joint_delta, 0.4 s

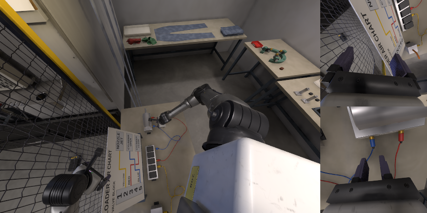R joints 8 52 -61 88 23 -35 22, 329 -367 110, 31 5 -95, 52 -84 13, 29. L joints 41 24 -52 118 50 -108 150, 434 68 466, 11 -15 -98, -98 14 -13, 94. Torso joints 712. Base. Camera 186 -61 1024, 19 -46 -87, -92 -39 0

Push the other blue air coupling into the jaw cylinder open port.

R384603551698406441611500 B500500500
